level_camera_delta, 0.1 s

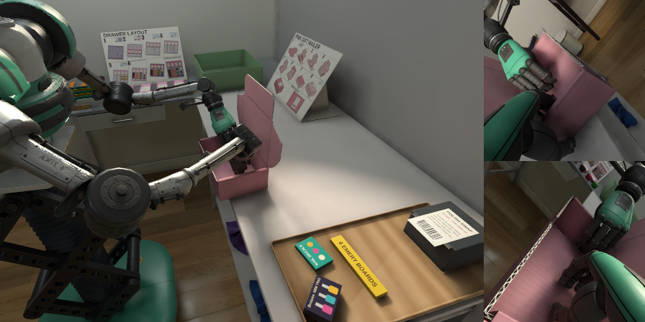R -24 548 683, 13 99 6, -33 -1 94, 28, tips 15 26 124, 21 67 124, 4 71 126, -13 71 121, -27 74 109. L -68 542 840, 27 96 4, -25 3 97, 31, tips 15 -33 124, 21 -81 125, 4 -77 126, -12 -73 122, -28 -66 110. Base. Camera 1346, -2 59 81, 100 3 0

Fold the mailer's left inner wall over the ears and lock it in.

R499518496499500501504t501498501i501503501m500500500r500500500l500500500 L501501503499501499497t500497500i500500500m500501500r500502500l500502500 B500500500
